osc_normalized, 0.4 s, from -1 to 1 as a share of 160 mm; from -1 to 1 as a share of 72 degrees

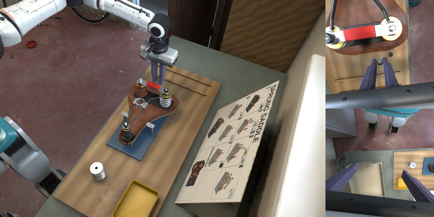R 342 -6 389, 0 0 -100, 0 100 0, 128. L 319 652 91, 0 -1 -100, -98 -19 0, 18. Base. Camera 746 100 870, -34 47 -81, 79 61 2

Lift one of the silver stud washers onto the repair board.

[0.000, 0.000, 0.000, 0.000, 0.000, 0.000, -1.00, 0.003, 0.008, -0.325, 0.000, 0.000, 0.000, 0.81, 0.000, 0.000, 0.000]
